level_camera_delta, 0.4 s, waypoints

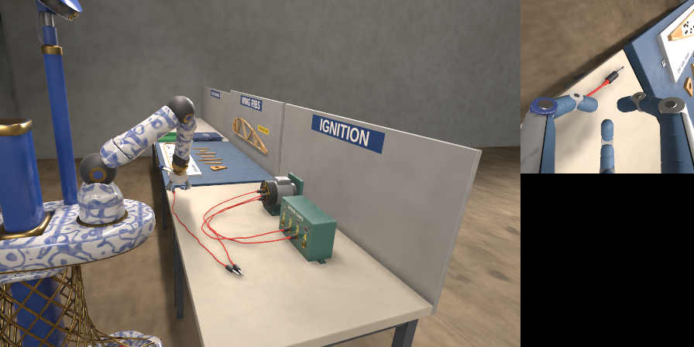R -386 563 1476, -23 76 60, 68 -31 66, 30, tips 0 -23 133, 20 12 133, -20 12 133. Base. Camera 625, 2 30 95, 100 -7 0

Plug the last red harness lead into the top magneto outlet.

R464552564499499500501t500499500i500500500m500500500 B500500500
